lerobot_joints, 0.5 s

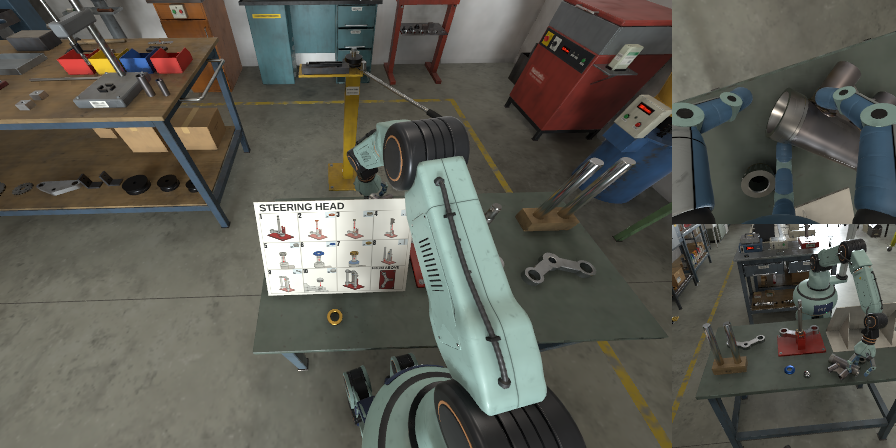R joints 2 51 74 -24 38 164, 626 -89 39, 16 -26 -95, -85 -53 0, 68, tips 0 -42 147, 36 21 147, -36 21 147. Torso joints 255. Base. Camera 45 192 734, 57 -14 -81, -24 -97 0
{"j1.pos": 2.1, "j2.pos": 51.2, "j3.pos": 74.5, "j4.pos": -24.2, "j5.pos": 37.8, "j6.pos": 163.9, "grip.pos": 48, "thumb_x.pos": 0.0, "thumb_y.pos": -42.0, "thumb_z.pos": 146.9, "index_x.pos": 36.1, "index_y.pos": 21.1, "index_z.pos": 146.7, "middle_x.pos": -36.4, "middle_y.pos": 21.0, "middle_z.pos": 147.0, "t1.pos": 255.4, "forward.pos": 0.0, "left.pos": 0.0, "turn_left.pos": 0.0}

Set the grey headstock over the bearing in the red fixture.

{"j1.pos": 2.1, "j2.pos": 51.9, "j3.pos": 74.3, "j4.pos": -24.5, "j5.pos": 37.2, "j6.pos": 164.3, "grip.pos": 41, "thumb_x.pos": 0.0, "thumb_y.pos": -36.0, "thumb_z.pos": 146.9, "index_x.pos": 31.7, "index_y.pos": 18.2, "index_z.pos": 146.7, "middle_x.pos": -31.4, "middle_y.pos": 18.1, "middle_z.pos": 147.0, "t1.pos": 255.4, "forward.pos": 0.0, "left.pos": 0.0, "turn_left.pos": 0.0}
